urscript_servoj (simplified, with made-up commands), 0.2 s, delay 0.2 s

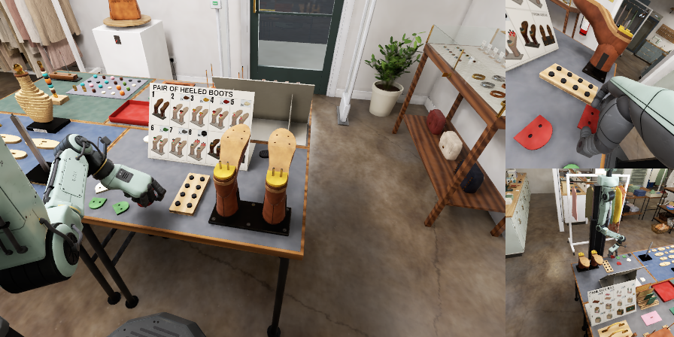R joints -35 -12 106 -37 -103 117, 393 55 50, 17 2 -99, 11 -99 0, 30, tips 21 23 132, 22 89 132, 8 53 81, -13 50 72. Torso joints 759. Base. Camera -103 -450 714, 73 21 -65, 29 -96 1
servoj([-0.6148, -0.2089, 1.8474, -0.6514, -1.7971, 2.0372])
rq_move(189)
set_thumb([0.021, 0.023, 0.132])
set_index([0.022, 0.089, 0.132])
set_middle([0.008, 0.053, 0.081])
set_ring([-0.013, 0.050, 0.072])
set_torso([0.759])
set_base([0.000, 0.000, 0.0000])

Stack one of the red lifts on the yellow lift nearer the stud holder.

servoj([-0.3852, -0.2151, 2.0935, -0.6800, -1.8860, 1.5516])
rq_move(223)
set_thumb([0.022, 0.029, 0.130])
set_index([0.023, 0.083, 0.130])
set_middle([0.008, 0.053, 0.077])
set_ring([-0.013, 0.051, 0.069])
